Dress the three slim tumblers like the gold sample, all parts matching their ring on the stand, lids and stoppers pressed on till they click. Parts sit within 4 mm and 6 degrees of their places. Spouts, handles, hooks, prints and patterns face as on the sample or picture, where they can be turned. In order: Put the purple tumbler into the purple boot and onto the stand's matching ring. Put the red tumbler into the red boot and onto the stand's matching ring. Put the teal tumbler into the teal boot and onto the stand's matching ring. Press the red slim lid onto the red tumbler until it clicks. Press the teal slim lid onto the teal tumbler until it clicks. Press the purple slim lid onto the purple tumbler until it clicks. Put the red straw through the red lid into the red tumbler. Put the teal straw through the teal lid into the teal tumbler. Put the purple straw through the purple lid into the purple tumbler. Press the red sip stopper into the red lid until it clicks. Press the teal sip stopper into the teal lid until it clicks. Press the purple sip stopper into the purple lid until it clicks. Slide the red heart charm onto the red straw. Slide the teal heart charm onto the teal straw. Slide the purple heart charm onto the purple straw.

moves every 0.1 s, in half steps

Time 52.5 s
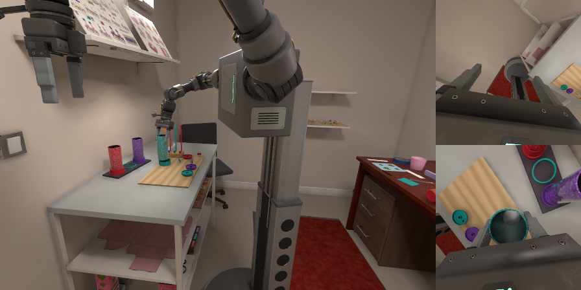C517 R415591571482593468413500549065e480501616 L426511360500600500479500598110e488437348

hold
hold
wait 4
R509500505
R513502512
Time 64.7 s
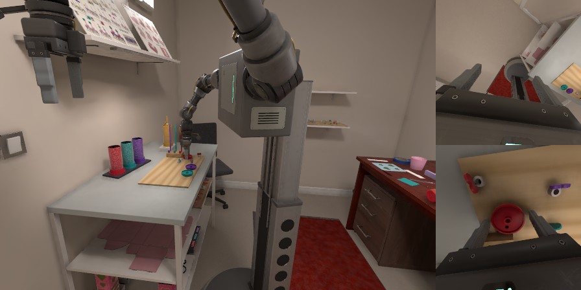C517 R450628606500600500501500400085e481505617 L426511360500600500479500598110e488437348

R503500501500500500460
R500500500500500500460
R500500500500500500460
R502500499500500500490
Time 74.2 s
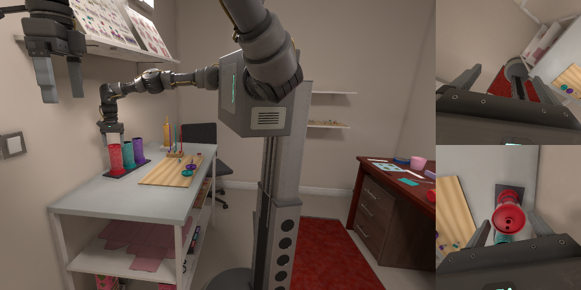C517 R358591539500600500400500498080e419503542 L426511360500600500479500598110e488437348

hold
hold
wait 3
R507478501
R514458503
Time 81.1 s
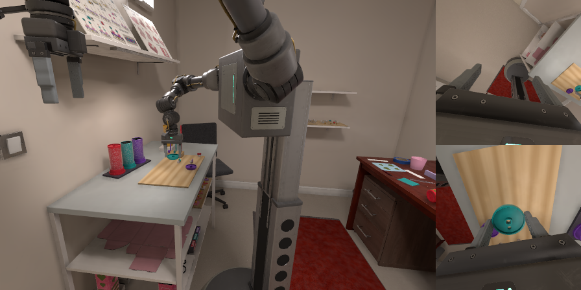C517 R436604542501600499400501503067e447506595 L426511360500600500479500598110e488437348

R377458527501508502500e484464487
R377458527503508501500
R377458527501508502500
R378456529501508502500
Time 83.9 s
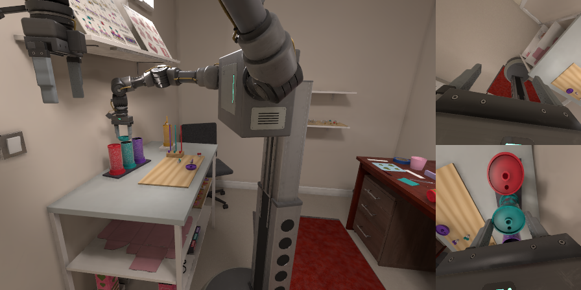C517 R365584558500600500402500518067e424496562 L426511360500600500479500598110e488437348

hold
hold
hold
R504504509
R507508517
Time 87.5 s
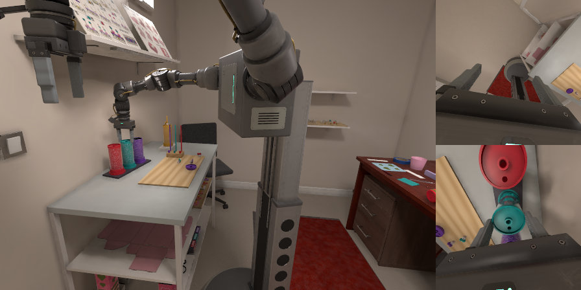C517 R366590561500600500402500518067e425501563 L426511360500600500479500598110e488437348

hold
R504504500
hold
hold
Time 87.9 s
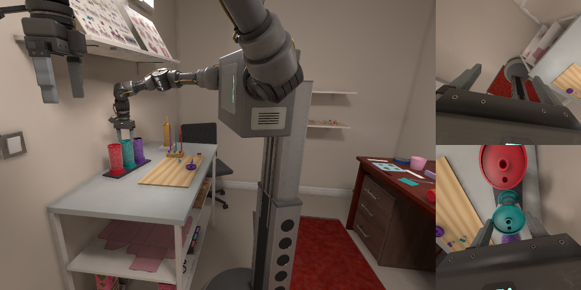C517 R366590561500600500402500518067e425501563 L426511360500600500479500598110e488437348

hold
R503510501
R503514501
R504520500
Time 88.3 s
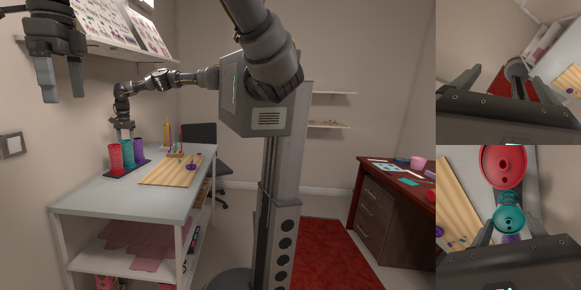C517 R366590561500600500402500519067e425501563 L427511360500600500479500598110e488437348

R503522501
R503522501
R503522501
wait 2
R503514501
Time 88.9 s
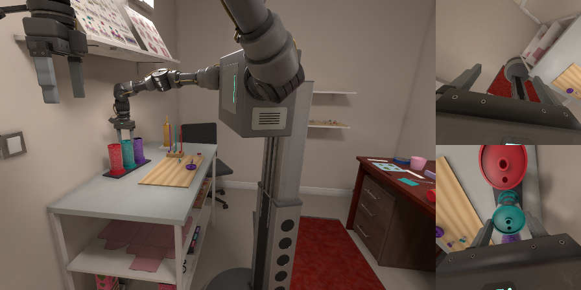C517 R366590561500600500402500519067e425501563 L427511360500600500479500598110e488437348

R503508501
R503504501
R503502501
hold
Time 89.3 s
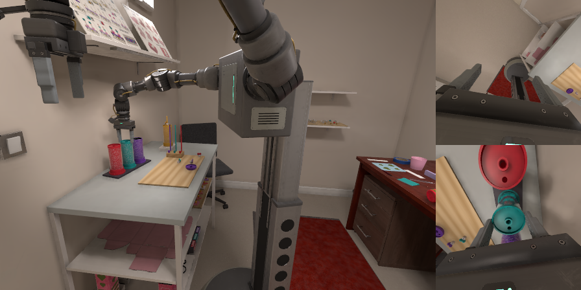C517 R366590561500600500402500519067e425501563 L426511360500600500479500598110e488437348

hold
R504502500500500500514
hold
hold
hold
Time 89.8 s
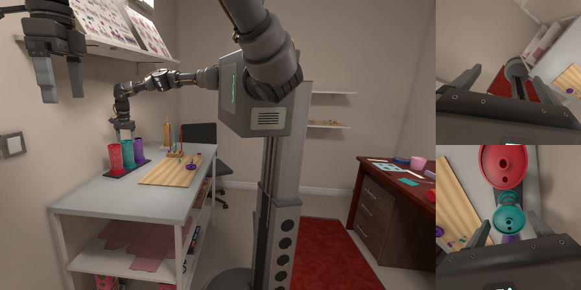C517 R366591561500600500402500519081e425501564 L426511360500600500479500598110e488437348

hold
hold
R504472500
R509448501
R523440499
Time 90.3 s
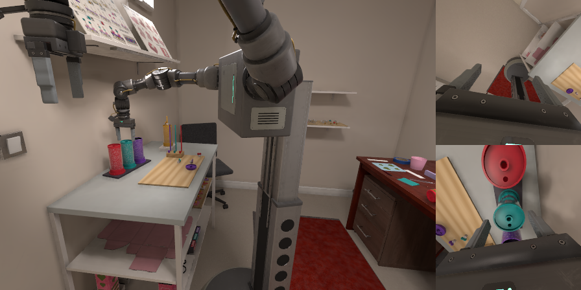C517 R366586561500600500402500519081e426498565 L426511360500600500479500598110e488437348

R547456498500500500504
R573482498
R591506500e553490586
R610526500
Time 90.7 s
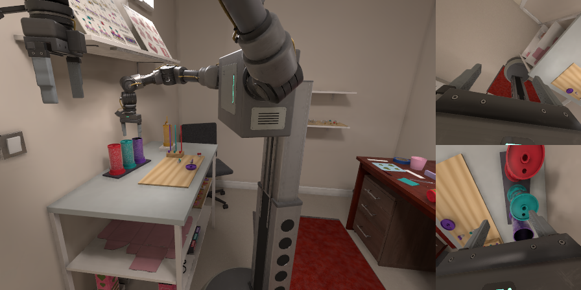C517 R378582561500600500402500519085e434493580 L426511360500600500479500598110e488437348

R622534497
R631544498
R631550498
R628556497
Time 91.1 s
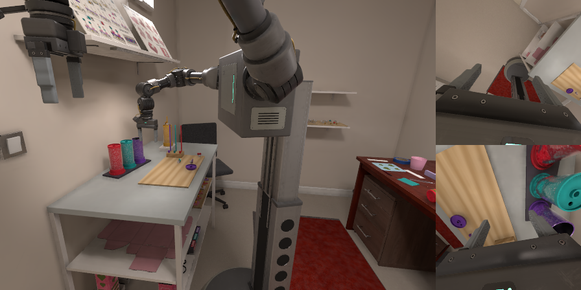C517 R402589561499600500402499519085e447497596 L426511360500600500479500598110e488437348

R628556497e554522547
R628556497
R628556497
R628558497
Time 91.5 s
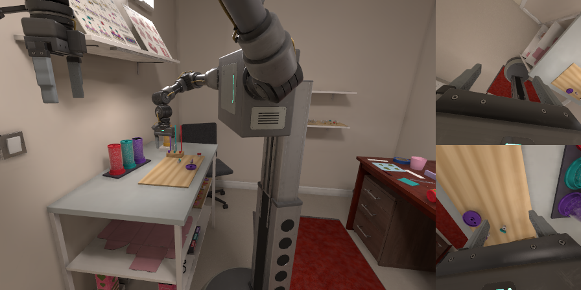C517 R427601560500600500402500519085e457502604 L426511360500600500479500598110e488437348

R627558498
R622556497
R614556499
R594550498
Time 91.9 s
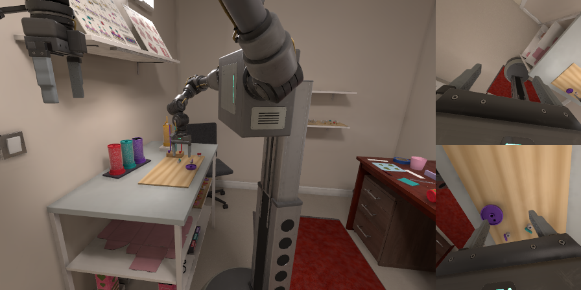C517 R450612560500600500402500519085e466508609 L426511360500600500479500598110e488437348

R573542498
R549532499500498500500e502512499
R532522500
R513512501
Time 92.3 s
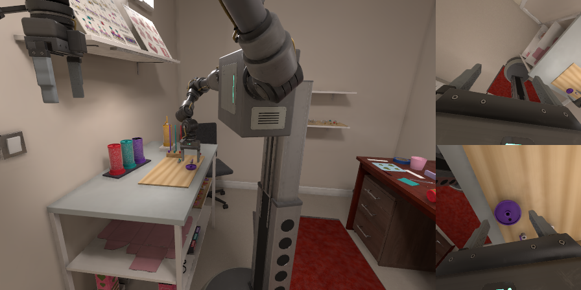C517 R461619559500600500402500518085e467511610 L426511360500600500479500598110e488437348

R506504500
hold
hold
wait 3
R498502501
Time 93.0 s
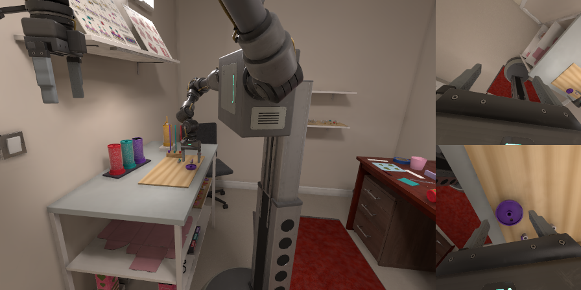C517 R462619559500600500402500518085e467511610 L426511360500600500479500598110e488437348

hold
hold
R502500499
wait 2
R503520501
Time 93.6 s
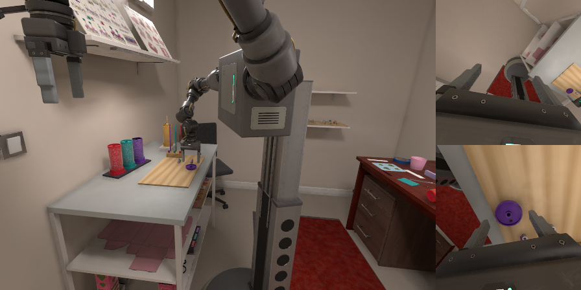C517 R461619559500600500402500518085e467511609 L426511360500600500479500598110e488437348

R501540502
R502548504
R501536502
R503520501
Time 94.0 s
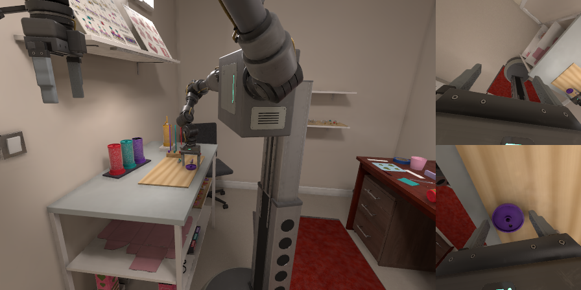C517 R461627560500600500402500518085e465515608 L426511360500600500479500598110e488437348

hold
hold
R503500501500500500460
R502500499500500500460
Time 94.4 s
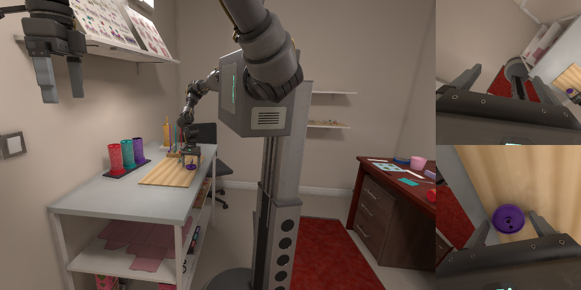C517 R462628560500600500402500518085e465516607 L426511360500600500479500598110e488437348

R500500500500500500460
hold
R503500501500500500460
R503500501500500500490
R503500501500500500490
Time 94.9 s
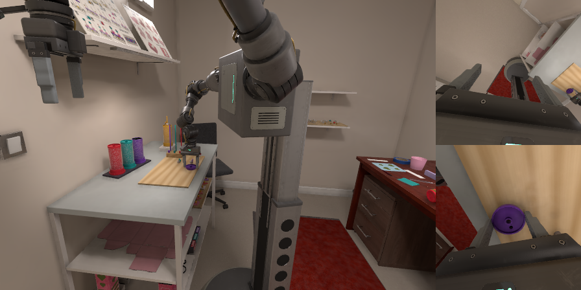C517 R461628560500600500402500518067e465516607 L426511360500600500479500598110e488437348

R502500499500500500490
hold
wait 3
R496476502
R488452503500502500500
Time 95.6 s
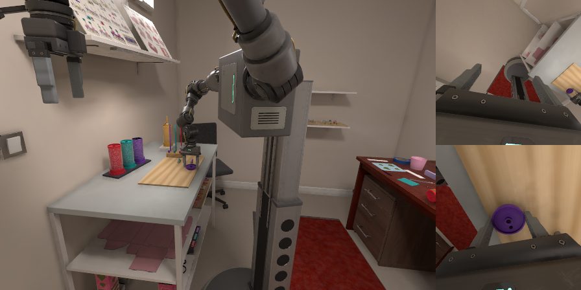C517 R461627560500600500402500518067e465515608 L426511360500600500479500598110e488437348

R471428508
R455424512500504500500
R430428518500504500500
R411438521500506500500
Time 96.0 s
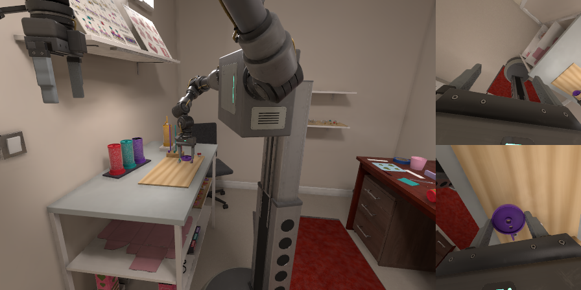C517 R453612562500600499402500520067e469508611 L426511360500600500479500598110e488437348

R398446525502508499500
R390448526502508499500e468474485
R384448528500508500500e465472482
R384448528501508502500
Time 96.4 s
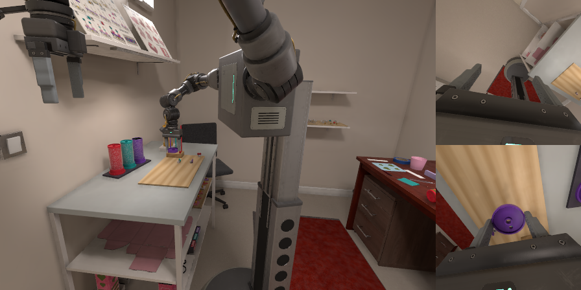C517 R431602567501600500403501525067e464502609 L426511360500600500479500598110e488437348

R384448528501508502500
R383448526501508502500
R384446528501508502500
R384442528501508502500
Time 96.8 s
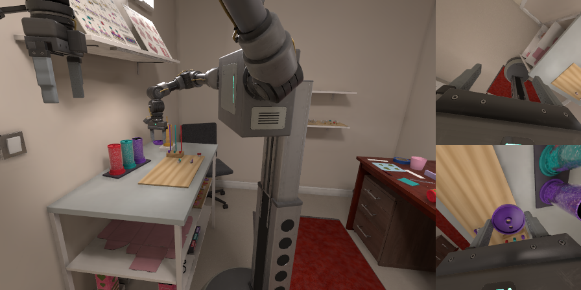C517 R408591572500600499405500530067e455499603 L426511360500600500479500598110e488437348

R383442526502508499500e430466440 Le498502501
R383446526502508499500e423456428
R390462526503506501500
R402480525501506502500
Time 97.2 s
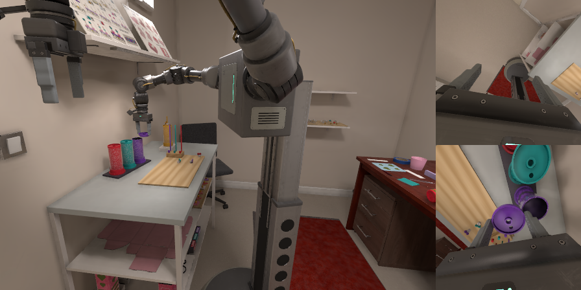C517 R385581577501600499406501535067e442492590 L426511360500600500479500598110e488437348

R424498520
R442508517503504501500
R466516512
R485520506
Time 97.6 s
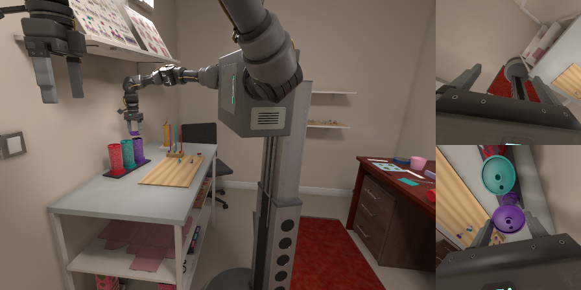C517 R372582580501600500407501538067e431495577 L426511360500600500479500598110e488437348

R499514503501500502500
hold
hold
hold
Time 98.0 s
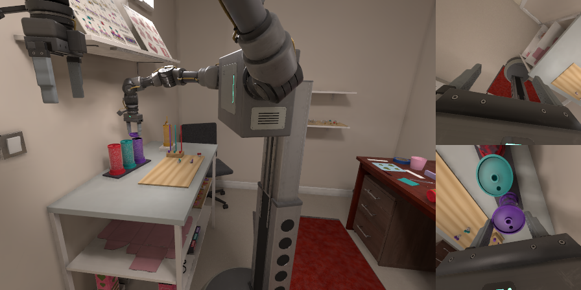C517 R372584581500600500407500538067e431496576 L426511360500600500479500598110e488437348

hold
hold
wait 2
R504498500
hold
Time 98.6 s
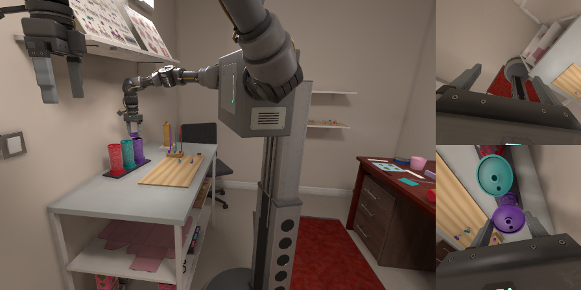C517 R372584581500600500407500538067e431496576 L426511360500600500479500598110e488437348

R504498500
hold
hold
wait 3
R505504507
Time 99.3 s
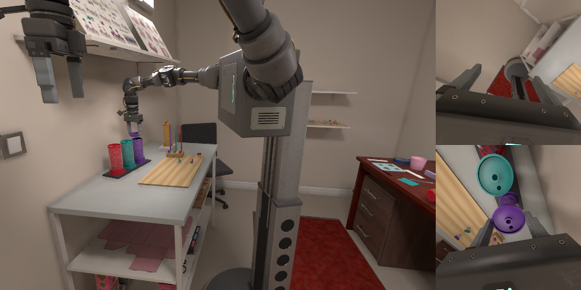C517 R372583581500600500407500538067e431496576 L426511360500600500479500598110e488437348

R510508513
R511514517
R511518515
R506518508
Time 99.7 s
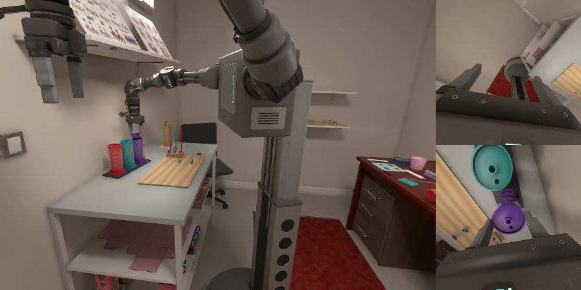C517 R374586584500600500407500538067e432497578 L426511360500600500479500598110e488437348

R503514503
R501510497
R502508499
R502506499
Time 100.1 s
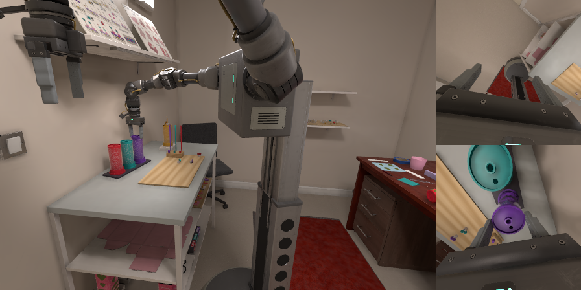C517 R373588584500600500407500538067e432499578 L426511360500600500479500598110e488437348

R504504500
hold
hold
R503504501
hold
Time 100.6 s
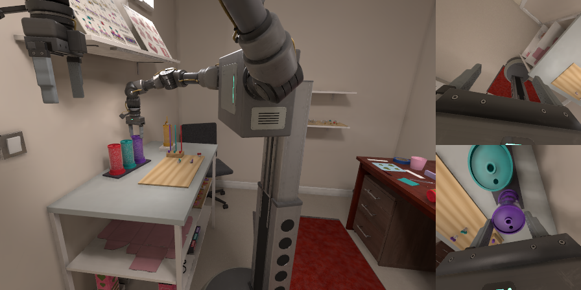C517 R373588584500600500407500538067e432499578 L426511360500600500479500598110e488437348

hold
R503502503
R504500505
R502500506
R501500502
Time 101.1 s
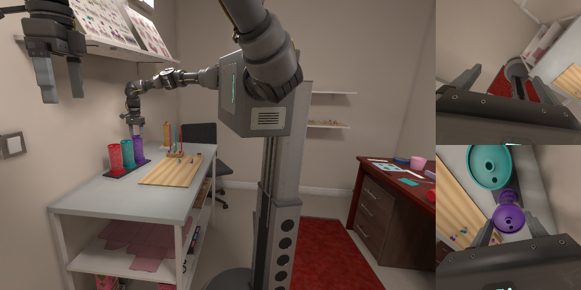C517 R373589584500600500407500538067e432499578 L426511360500600500479500598110e488437348

R499500498
R500500496
R502500495
R505500496
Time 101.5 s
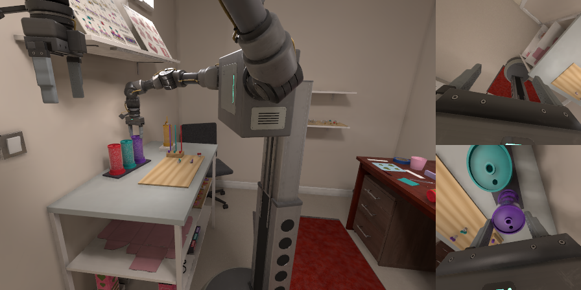C517 R373589584500600500407500538067e432499577 L426511360500600500479500598110e488437348

R506500498
R508500499
R507500501
hold
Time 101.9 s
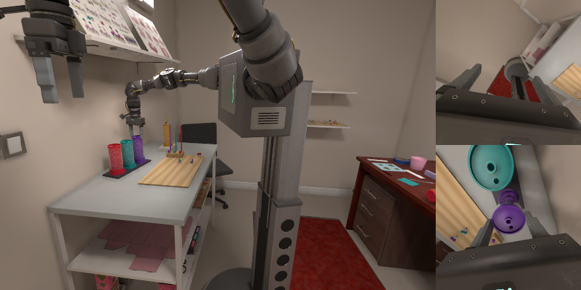C517 R374589584500600500407500538067e433499578 L426511360500600500479500598110e488437348

R503500501
R500502500
hold
hold
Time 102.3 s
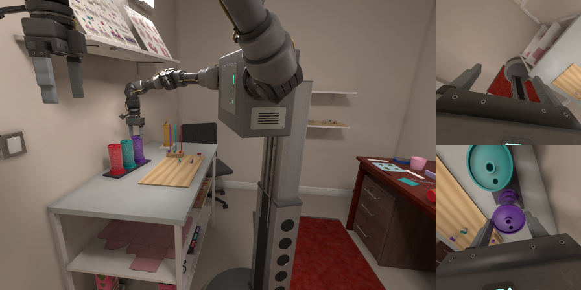C517 R373589584500600500407500538067e432499577 L426511360500600500479500598110e488437348

hold
R503502501
R503504501
R504506498
R502506499
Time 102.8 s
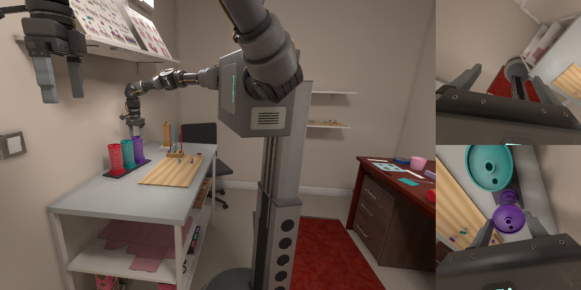C517 R374590584500600500407500538067e432500577 L426511360500600500479500598110e488437348

hold
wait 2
R503510501
R503514501
R503518501
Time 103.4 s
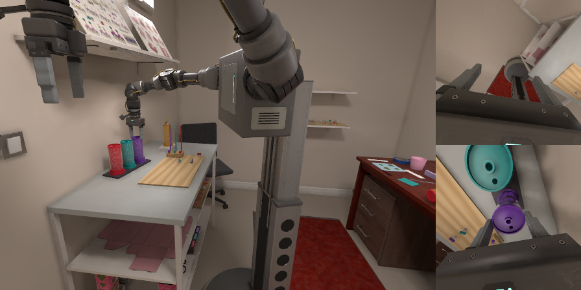C517 R374590584500600500407500538067e432500577 L426511360500600500479500598110e488437348

R503522501
hold
R503522501
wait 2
R503514501
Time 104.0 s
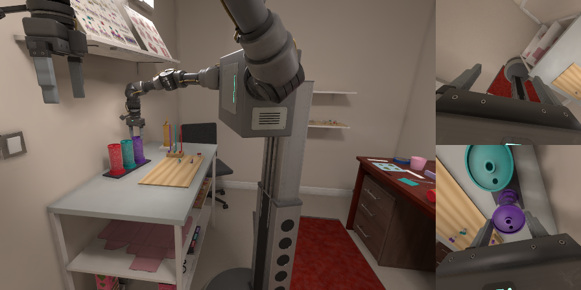C517 R374590584500600501407499538067e432501577 L427511360500600500479500598110e488437348

R503506501
R501504502
R502502499
R502500499
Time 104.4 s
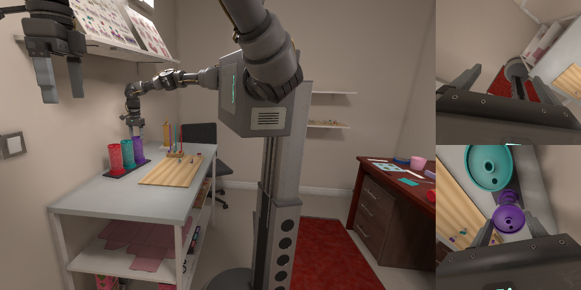C517 R373590584500600500407500538067e432500577 L426511360500600500479500598110e488437348

hold
hold
R502500499500500500513
hold
hold
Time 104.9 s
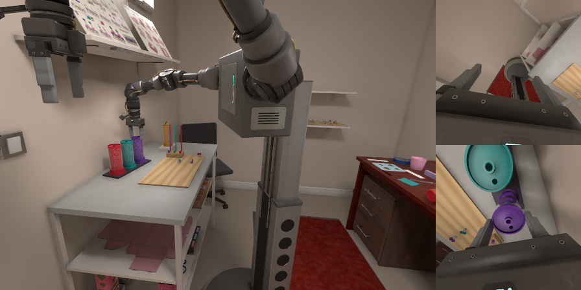C517 R373590584500600500407500538073e432500577 L426511360500600500479500598110e488437348

hold
R503500501
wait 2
R508480503498504501500
R516462507496508502500
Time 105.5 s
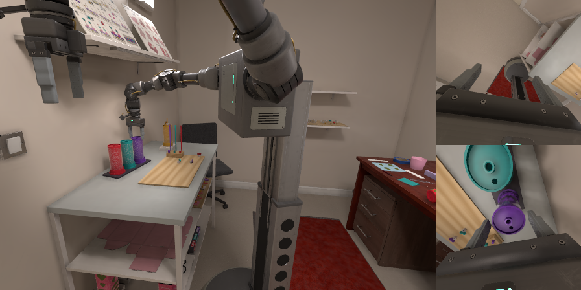C517 R374590584500600500408500538080e432500577 L426511360500600500479500598110e488437348

R532460515492516506500
R553472524486524508460
R573474537479536513460e605486615
R585468545475544517460
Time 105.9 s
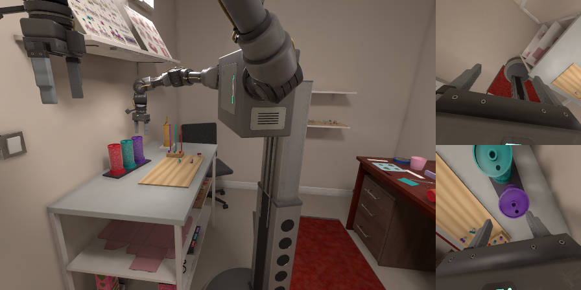C517 R382583588494600492415499552064e445496594 L426511360500600500479500598110e488437348

R597462551472552520461
R603456555473554524500
R603452557476554527500
R601450556479554528500
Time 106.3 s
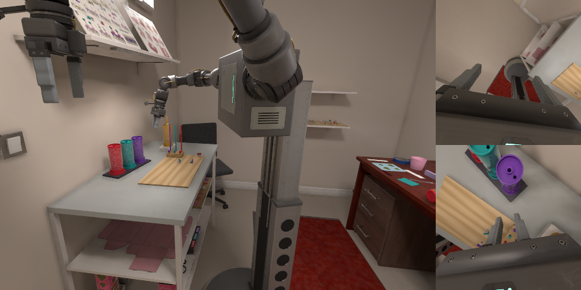C517 R401575599474595481438499579025e480498616 L426511360500600500479500598110e488437348

R597450557482554529500
R595450558484554530500e686544521
R593450557487550531500
R590450556489548531500
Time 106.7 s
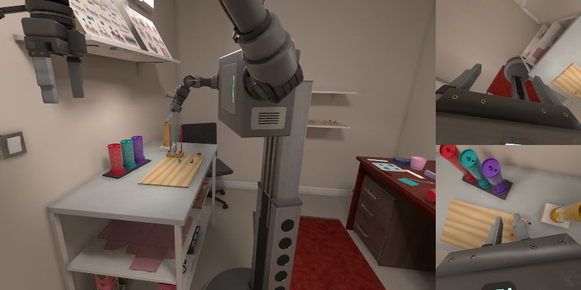C517 R419565610449585485471499596025e517506622 L426511360500600500479500598110e488437348

R576456549493540525500
R562462540496532521500e594534477
R539474527499522513500
R525484520499514509500
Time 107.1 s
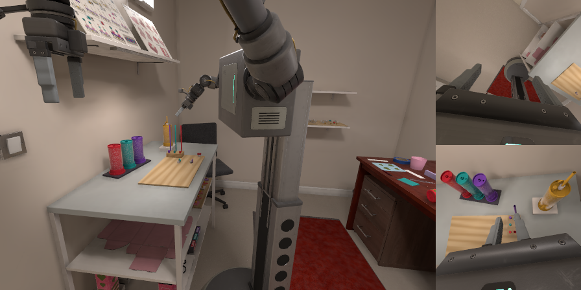C517 R432557618435576496494500600025e538512617 L426511360500600500479500598110e488437348

R513492510500506504500
hold
hold
hold
hold
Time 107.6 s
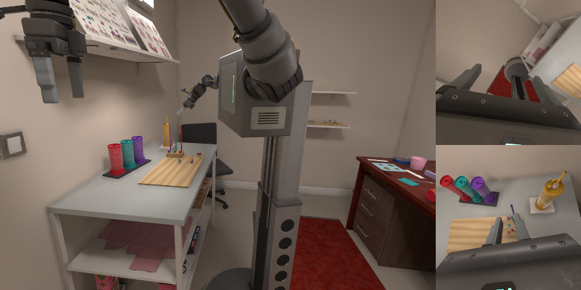C517 R433556620433574498497500600025e541513617 L426511360500600500479500598110e488437348

R502506499 L502504499
R502520499e496518502 L503518501e499516503
R503536501e498536501 L503536501e499534503
R503548501e498548501 L504550500e498548501
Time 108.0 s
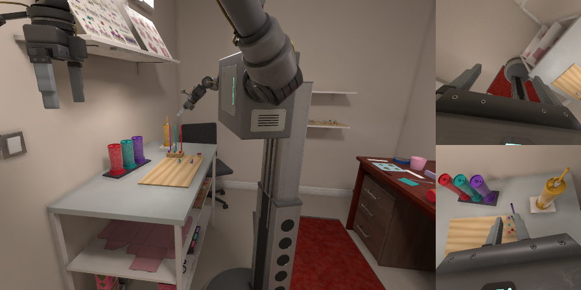C517 R433560620433574498497500600025e541516616 L426515360500600500479500598110e488440348

R503550501e498548501 L503548501e498550501
R502544499e496546502 L503542501e497546503
R502526499e496532502 L502526499e498532505
hold
